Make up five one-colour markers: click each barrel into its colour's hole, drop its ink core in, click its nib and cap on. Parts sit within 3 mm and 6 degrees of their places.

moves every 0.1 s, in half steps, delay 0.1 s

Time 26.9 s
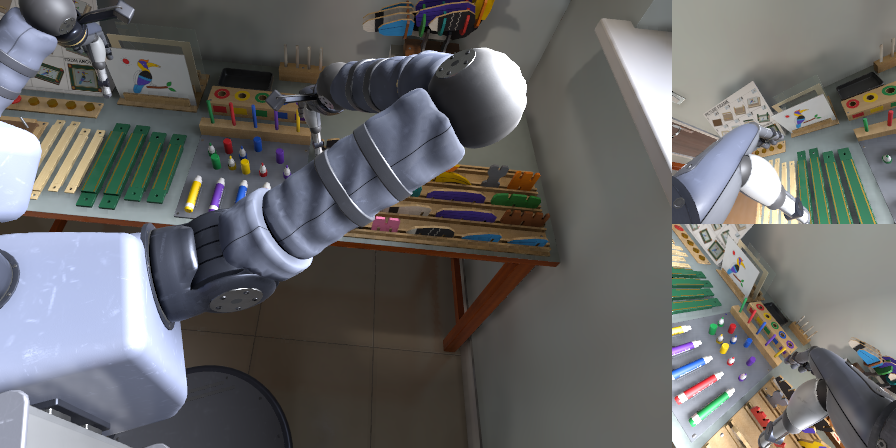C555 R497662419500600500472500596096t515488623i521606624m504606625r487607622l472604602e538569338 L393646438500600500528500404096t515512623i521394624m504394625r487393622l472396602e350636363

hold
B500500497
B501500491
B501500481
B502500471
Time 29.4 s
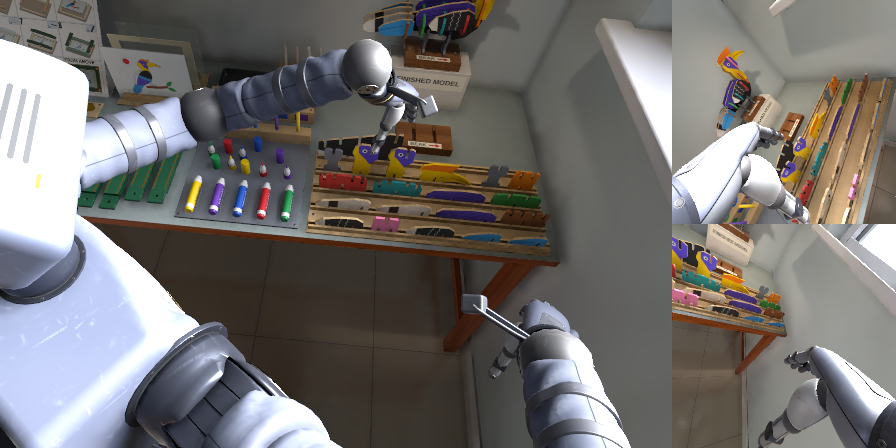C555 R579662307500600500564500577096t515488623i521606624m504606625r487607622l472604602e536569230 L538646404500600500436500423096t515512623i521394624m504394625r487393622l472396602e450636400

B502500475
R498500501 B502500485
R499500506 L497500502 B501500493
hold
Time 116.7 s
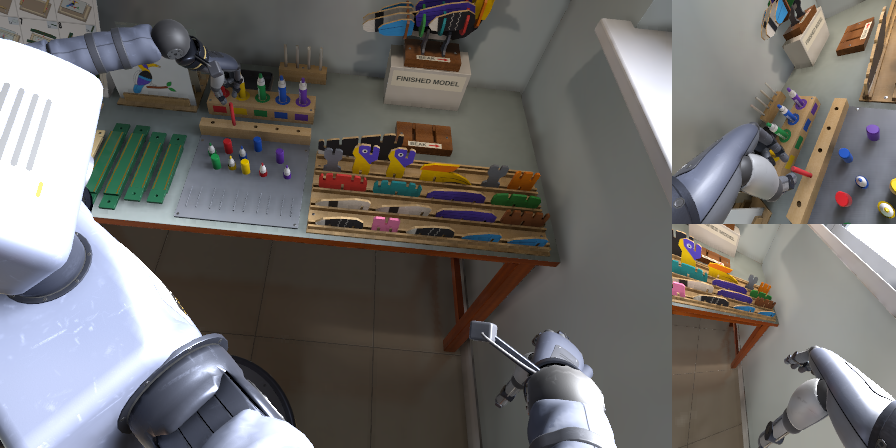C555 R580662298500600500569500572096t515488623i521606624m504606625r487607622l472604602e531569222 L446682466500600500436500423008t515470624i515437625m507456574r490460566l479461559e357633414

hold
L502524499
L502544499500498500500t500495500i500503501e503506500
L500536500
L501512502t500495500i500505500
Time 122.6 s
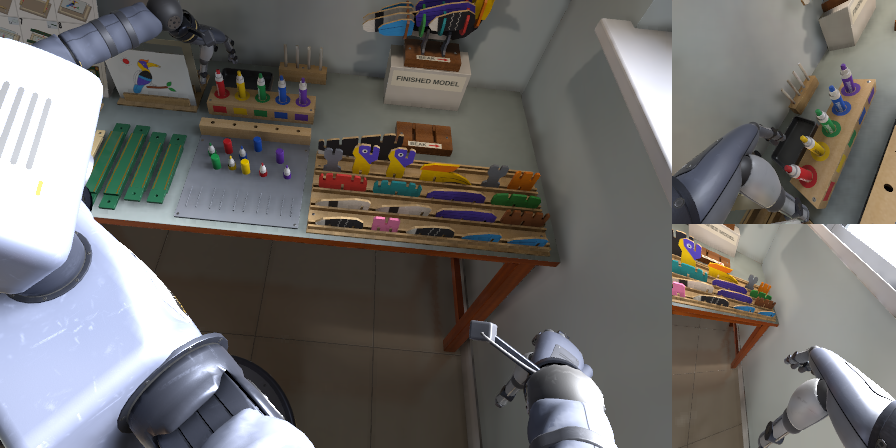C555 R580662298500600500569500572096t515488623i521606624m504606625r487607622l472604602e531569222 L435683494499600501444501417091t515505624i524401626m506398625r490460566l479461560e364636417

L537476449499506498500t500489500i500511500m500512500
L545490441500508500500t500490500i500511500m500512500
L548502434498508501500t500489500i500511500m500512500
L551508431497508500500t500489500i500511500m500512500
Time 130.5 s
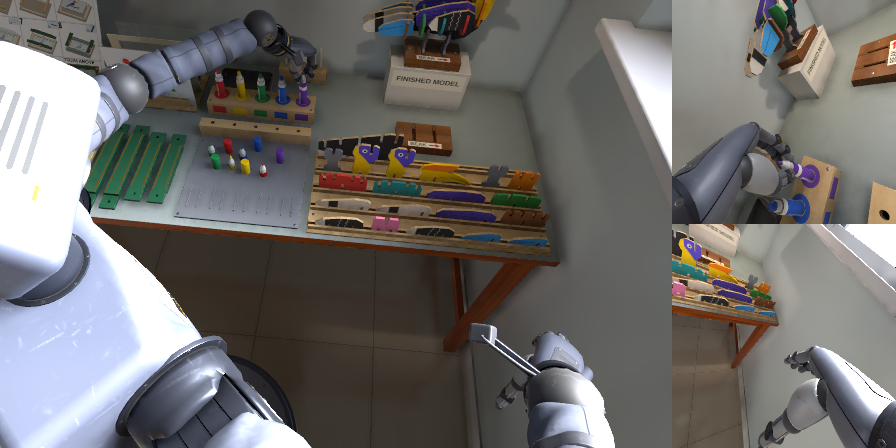C555 R580662298500600500569500572096t515488623i521606624m504606625r487607622l472604602e531569222 L490684490501600509431507428007t515464625i524442625m506442625r489457556l478459551e407643423

L496458498t500503500i500496500m500496500
L491428492500498500500t500507500i500493500m500493500r500501502l500501501
L472418476497494500500t500506500i500495500m500496500r501503504l501502505
L449428459497488500500t500504500m500497501r500501505l500501504
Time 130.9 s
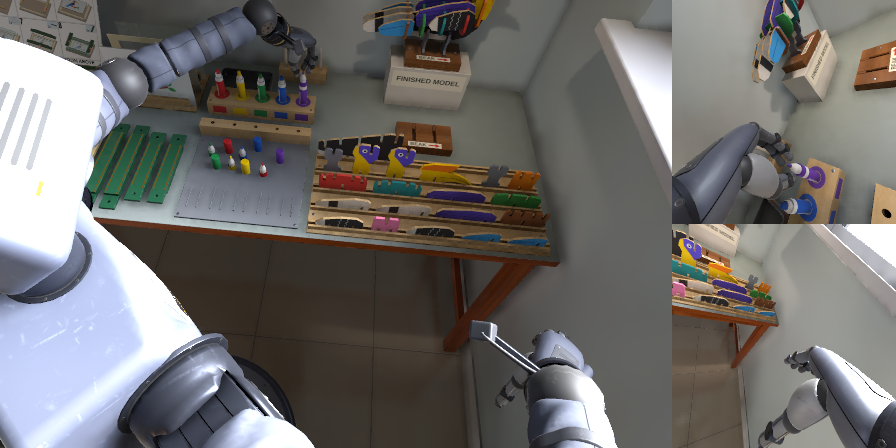C555 R580661298500600500569500572096t515488623i521606624m504606625r487607622l472604602e531569222 L489676490501600509431507428015t515468625i524438625m506438624r490457556l478459551e406641424

L426462445497484500500t500501500r500501503e408488502
L413498435496482501500r500500502l501501504
L410526430494480502500r500500502l501501504
L415538431494480499500r500500502l501501504
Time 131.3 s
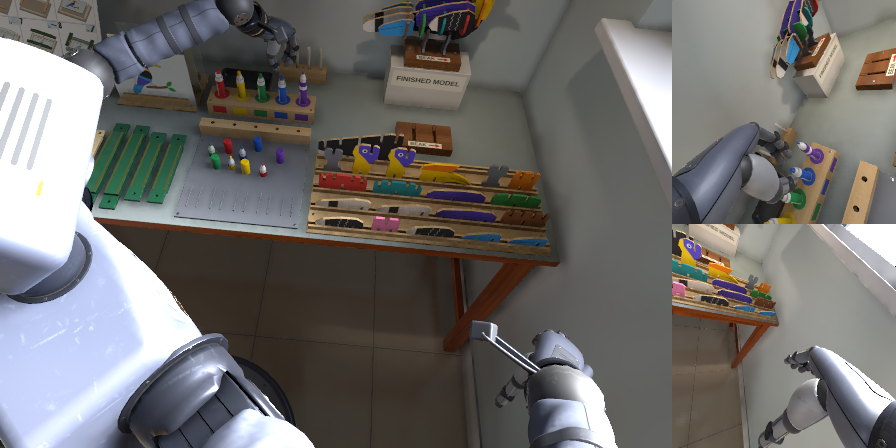C555 R580662298500600500569500572096t515488623i521606624m504606625r487607622l472604602e531569222 L475667479500600507439506421022t515472625i524435625m506435625r490459561l478460556e388638424

L419550433494482499500r500500502
L419556436494482499500r500500502
L420560438496482501500r500500502
L423562438496482501500r500500502
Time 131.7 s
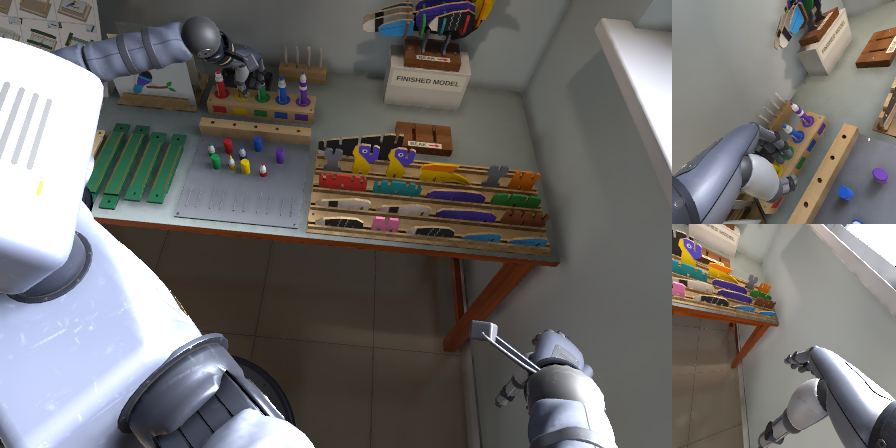C555 R580662298500600500569500572096t515488623i521606624m504606625r487607622l472604602e531569222 L457676465500600504451504413022t515472625i524435625m506435625r490459564l479461559e368638418

L424564439496484501500
L427562443496484501500r500501501
L438554451496486501500
L454544462496490501500
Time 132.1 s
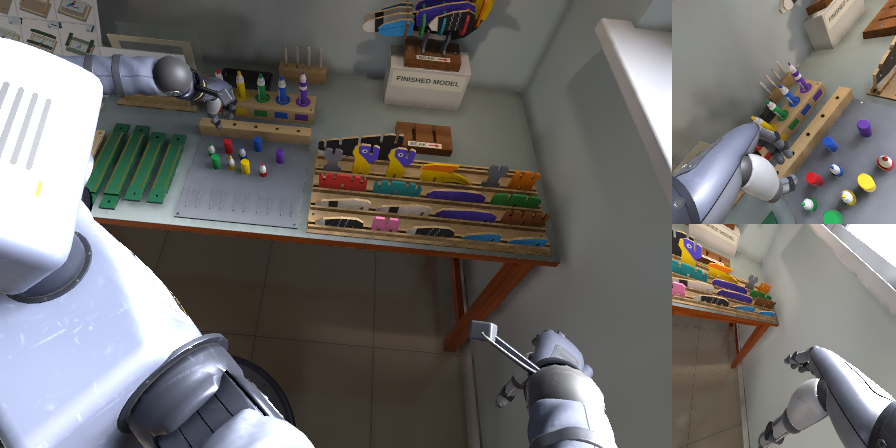C555 R580662298500600500569500572096t515488623i521606624m504606625r487607622l472604602e531569222 L441690452500600502462502407022t515472625i524435625m506435625r490459566l479461560e353632411

L473528478497494500500
L487514490
L495506496
L497502500
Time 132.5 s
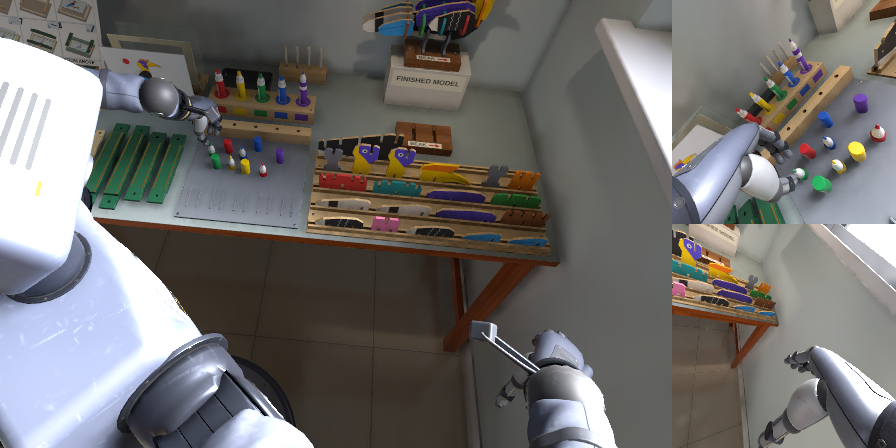C555 R580662298500600500569500572096t515488623i521606624m504606625r487607622l472604602e531569222 L434696446500600500467500406022t515472625i524435625m506435625r490460566l479461560e348628409

hold
hold
hold
L500522500
L500544500
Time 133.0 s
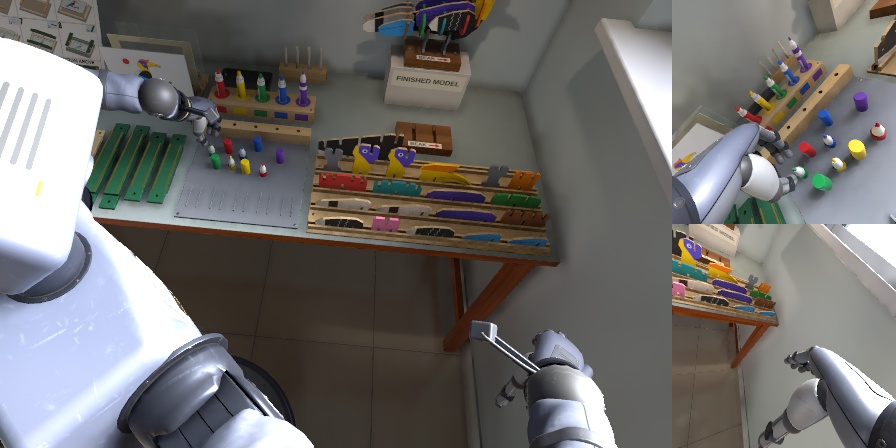C555 R580662298500600500569500572096t515488623i521606624m504606625r487607622l472604602e531569222 L434696446500600500467500406022t515472625i524435625m506435625r490460566l479461560e348628409

L498550501
L498542501t500495500i499504500m500504500
L500526500t500494500i499505500m500505500
Lt500494500m500505500
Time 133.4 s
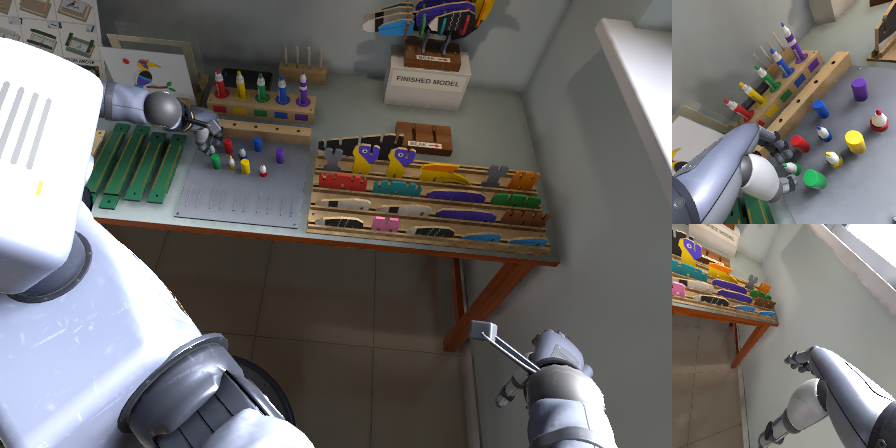C555 R580662298500600500569500572096t515488623i521606624m504606625r487607622l472604602e531569222 L434706446500600500467500406021t515471625i524435625m506436625r490460566l479461560e349632409

L500502500t500494500i500505500m500505500
Lt500495500i500505500m500505500
Lt500500499i500505500m500501499
L501496502t500496499i500501500m500502499
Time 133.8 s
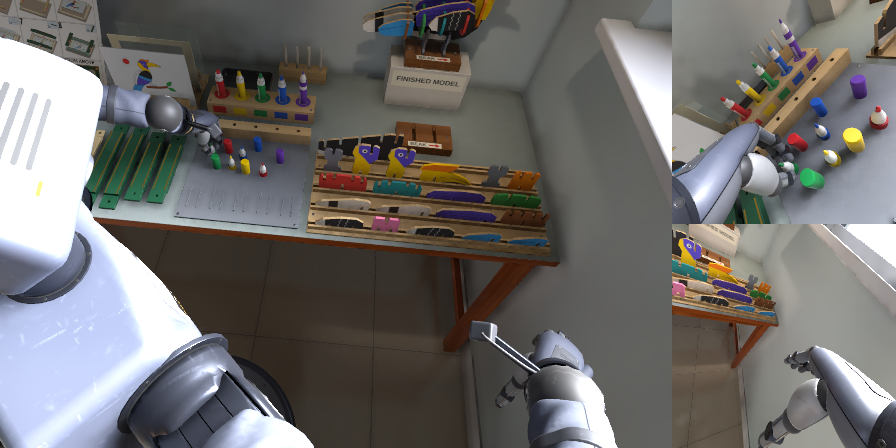C555 R580662298500600500569500572096t515488623i521606624m504606625r487607622l472604602e531569222 L434707446500600500467500406010t515466625i524441626m506441626r490460566l479461560e350633409

L506472511500502500500t500491497i500501499m500504498r500500499l500499499
L515444526500506500500t501487496i499503498m500505498r500500497l501500497
L530432550501514502500t501490497
L542436569501520502500r500500497l501500497e527504519
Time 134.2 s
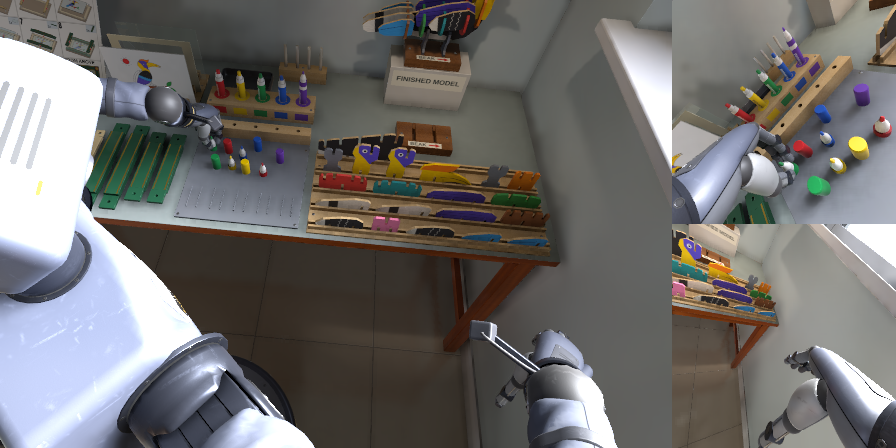C555 R580661298500600500569500572096t515488623i521606624m504606625r487607622l472604602e531569222 L436699450500600500464500407007t515464624i524442625m506441626r490460564l479461558e351632410

L550444580502522499500m500506498r500500497l501500497
L552448586502522499500
L552454586502524499500t501490497r500500497l500500498
L552456586502524499500t501489497i499505499m499507497l500500498
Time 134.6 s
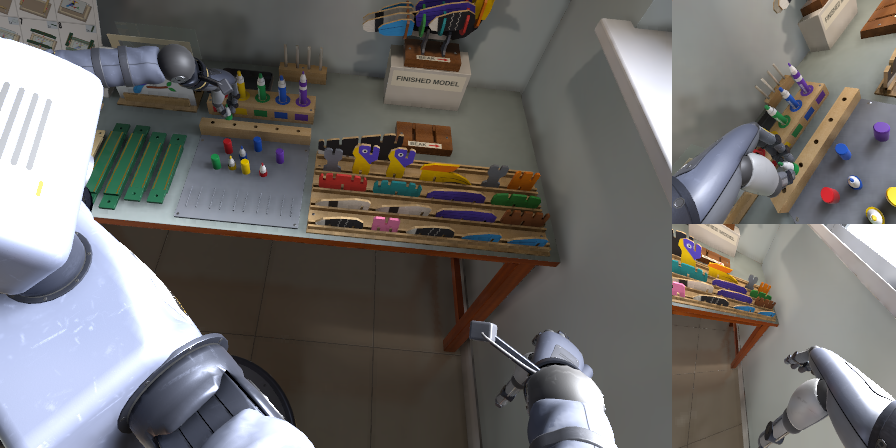C555 R580662298500600500569500572096t515488623i521606624m504606625r487607622l472604602e531569222 L447687468500600501450500414007t515464624i524442625m507441626r490460561l479461555e361636416

L551460587503524500500t501488496i499506498r500499497l500499498
L551462587503524500500
L544468575503520500500l500499499
L535478556503516500500r499499499l500499499
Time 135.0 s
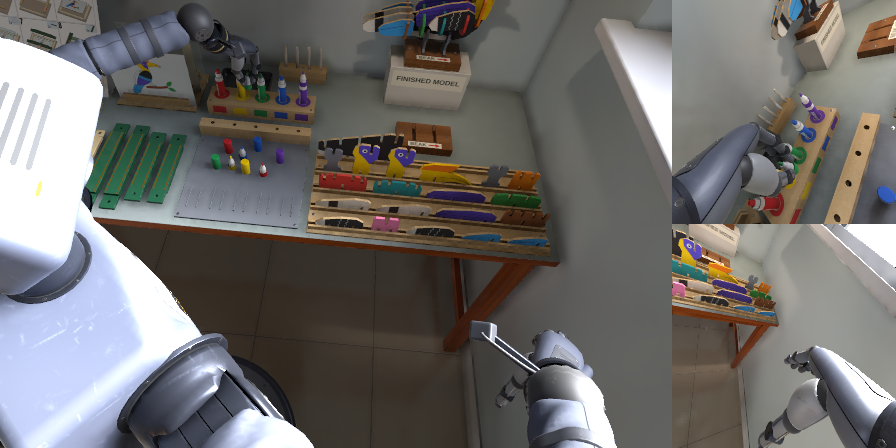C555 R580661298500600500569500572096t515488623i521606624m504606625r487607622l472604602e531569222 L456680484500600501437501423006t515463624i524443625m506441626r490460558l479460553e374639420

L520488533503510500500
L508492517
Lt501489497r500499499l500499499
L500500503502500499500
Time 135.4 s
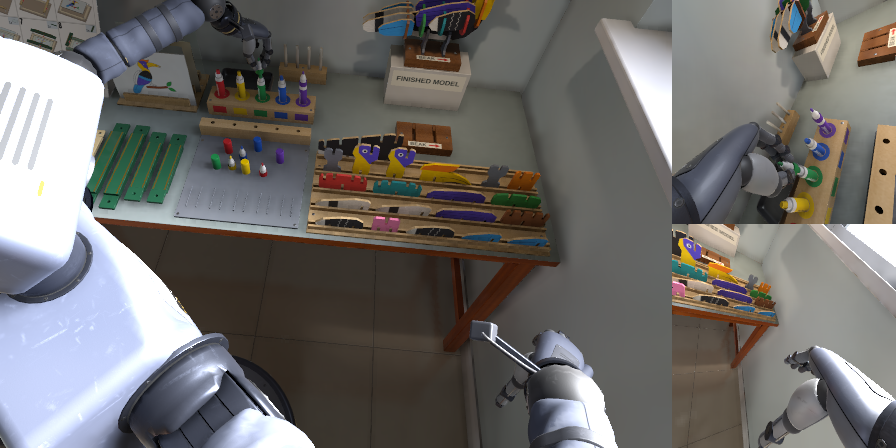C555 R580662298500600500569500572096t515488623i521606624m504606625r487607622l472604602e531569222 L462676492500600502431501428006t515463624i524443625m506441626r490459557l478459552e384639423

L500502500
hold
hold
L499504498504500499500t502482493i498508497m500510495r500499500
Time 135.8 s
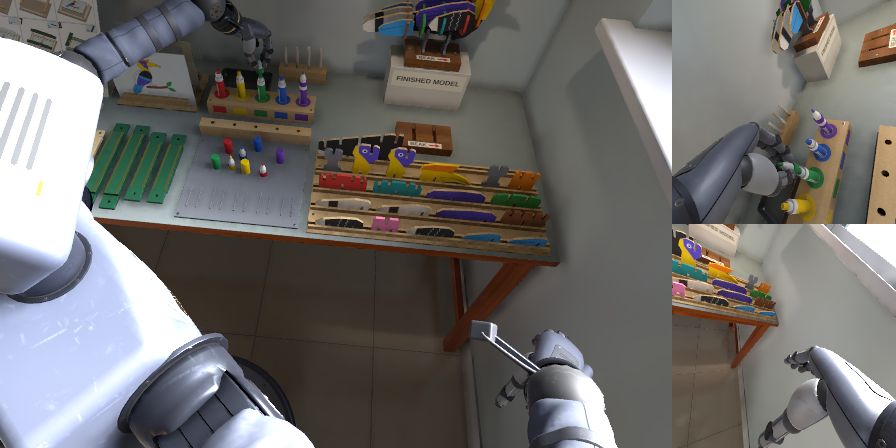C555 R580662298500600500569500572096t515488623i521606624m504606625r487607622l472604602e531569222 L462676492500600502431502428006t515464625i524443625m506442626r490458556l478458551e384639423

L499512498509500498500t503475490i498511496m500513494
L499518498t503475489m499513493
L500522497i498512495m499514493
L502522499502502499500
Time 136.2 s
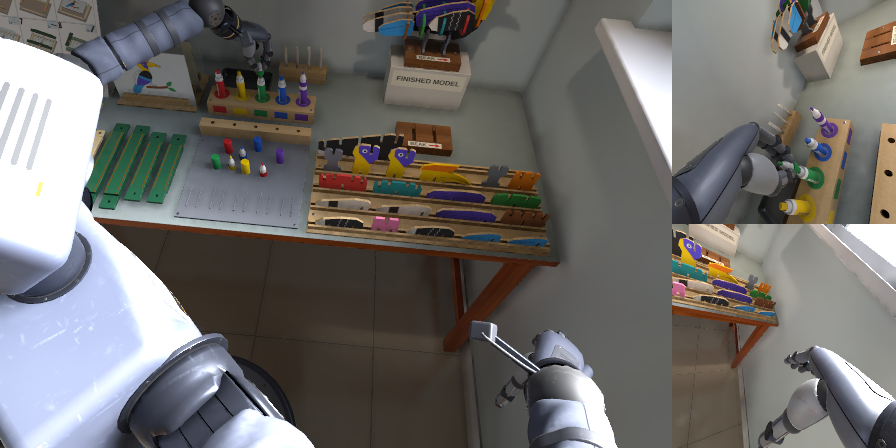C555 R580662298500600500569500572096t515488623i521606624m504606625r487607622l472604602e531569222 L461679492501600506431505428004t516462624i524443625m506442625r490457556l478458551e382640422

L502524499t502477490
L500522500500500500500
L499522498
L499522498
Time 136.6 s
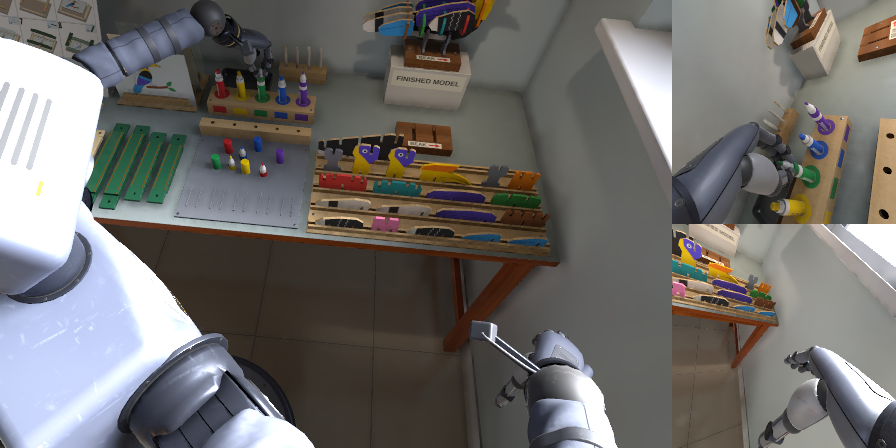C555 R580662298500600500569500572096t515488623i521606624m504606625r487607622l472604602e531569222 L462683492502600507430506429004t516462624i525444625m506442625r490457556l478458551e382642422

L498532497
L496540498
L496546498t502476489i497510496m499513494
L494546499
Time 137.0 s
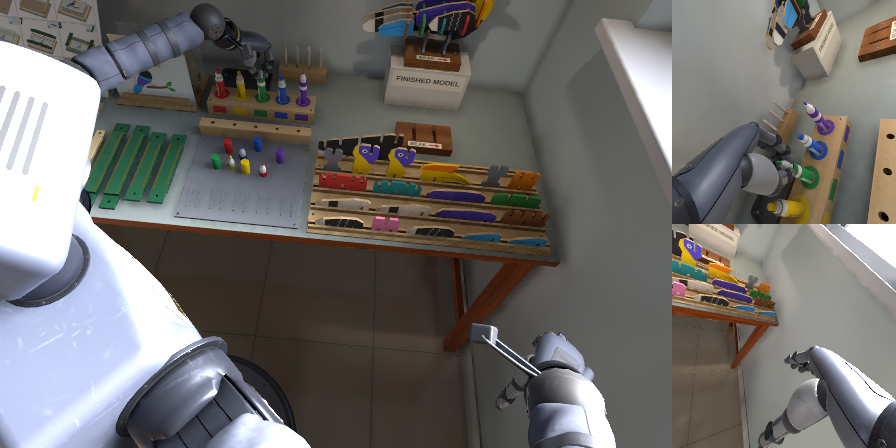C555 R580661297500600500569500572096t515488623i521606624m504606625r487607622l472604602e531569222 L462684492503600509430509429004t516462624i524444624m506442624r490457556l478458551e381643421

L494546499
hold
hold
L497518502t501488496i499505499m501507499
